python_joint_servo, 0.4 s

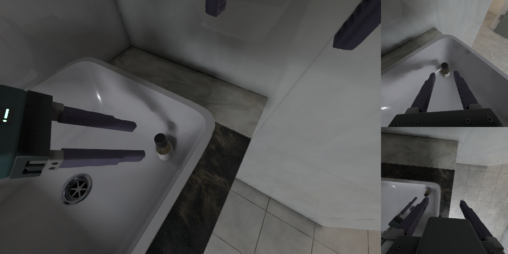R joints 94 0 -86 88 -86 94 -92, 292 45 278, 0 0 -100, 0 -100 0, 80. L joints -54 20 9 140 41 -49 146, 199 169 109, 55 -38 -74, -57 -82 0, 46. Torso joints 689. Camera 159 35 319, 45 27 -85, 51 -86 0
right.servo_j([1.643, 0.008, -1.500, 1.542, -1.500, 1.644, -1.602])
right.gripper.move(0.080)
left.servo_j([-0.936, 0.350, 0.159, 2.448, 0.717, -0.861, 2.550])
left.gripper.move(0.046)
torso.move(0.689)

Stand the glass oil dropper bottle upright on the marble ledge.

left.servo_j([-0.812, 0.307, 0.065, 2.302, 0.661, -0.836, 2.518])
